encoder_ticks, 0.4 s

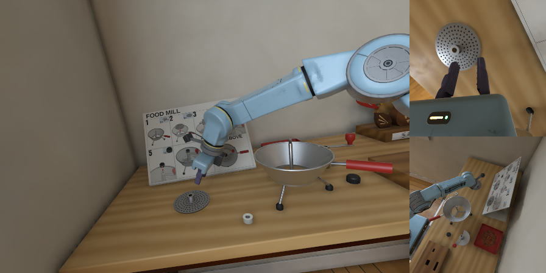R joints -39 49 23 63 -29 52 159, 508 572 70, 19 42 -89, 91 -40 1, 35. Torso joints 415. Camera -30 531 338, 96 3 -26, -2 -99 -17
1603,2604,2313,2762,1716,2639,3862,35,415

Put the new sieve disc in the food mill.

1546,2643,2303,2698,1705,2664,3860,35,416
